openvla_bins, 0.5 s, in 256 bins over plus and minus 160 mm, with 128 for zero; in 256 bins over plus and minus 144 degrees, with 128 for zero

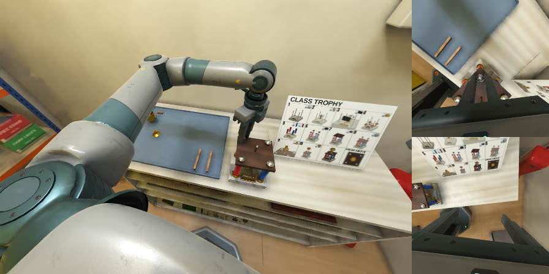R 549 39 297, 0 66 75, 88 35 -31, 128. L 158 2 577, 1 66 75, 78 -48 41, 23. Head 28 49. Camera 606, 0 -66 -75

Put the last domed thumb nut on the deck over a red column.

128 128 128 128 128 128 255 126 128 128 129 164 169 0 128 128
